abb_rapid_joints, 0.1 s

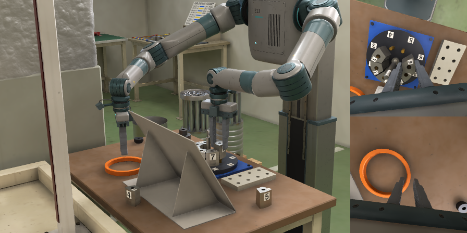R joints 62 25 -78 67 -113 80 63, 703 -203 47, 0 0 -100, -38 -92 0, 28. L joints 65 30 -94 119 -117 86 -66, 448 91 98, -1 0 -100, -39 92 0, 37. Torso joints 885. Base. Camera 1532 1497 725, -51 -81 -28, -84 54 -3
T_ROB_R: MoveAbsJ [62.2,25.4,-77.5,66.6,-113.1,80.0,63.1], vmax, fine, tool0;
T_ROB_R: g_MoveTo 27.7;
T_ROB_L: MoveAbsJ [65.1,30.2,-94.1,119.3,-116.9,86.3,-66.5], vmax, fine, tool0;
T_ROB_L: g_MoveTo 36.9;
Set_torso [884.8];
Set_base [0.0,0.0,0.0];

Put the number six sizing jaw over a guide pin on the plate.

T_ROB_L: MoveAbsJ [63.6,30.0,-95.0,117.7,-118.7,85.0,-67.2], vmax, fine, tool0;
T_ROB_L: g_MoveTo 27.4;
